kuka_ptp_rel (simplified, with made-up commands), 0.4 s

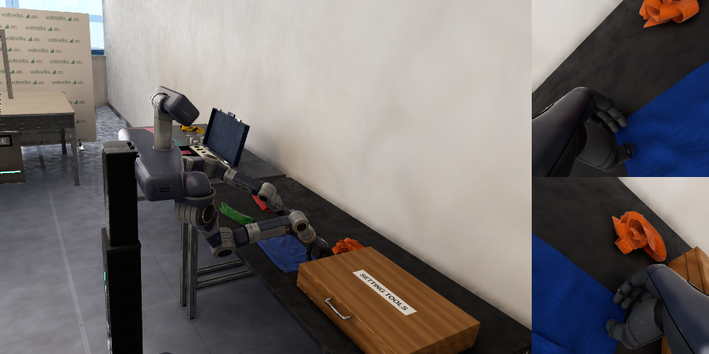R joints -37 45 50 71 -25 -65 -14, 633 -120 866, 1 0 -100, 100 4 1, 24, tips 15 27 124, 21 66 125, 4 66 125, -12 67 121, -28 69 109. L joints 29 75 -99 70 47 -51 57, 638 131 867, 0 0 -100, -100 3 0, 24, tips 15 -27 124, 21 -66 125, 4 -66 125, -13 -67 122, -28 -69 110. Torso joints 597. Base. Camera -288 -1385 1799, 43 83 -35, 90 -43 8

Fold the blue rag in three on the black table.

R: PTP_REL {A1 0.12, A2 -0.26, A3 0.02, A4 -0.72, A5 0.11, A6 0.79, A7 0.21}
R: GRIP(24.1)
L: PTP_REL {A1 -0.19, A2 -0.23, A3 -0.02, A4 -0.52, A5 -0.02, A6 0.29, A7 -0.19}
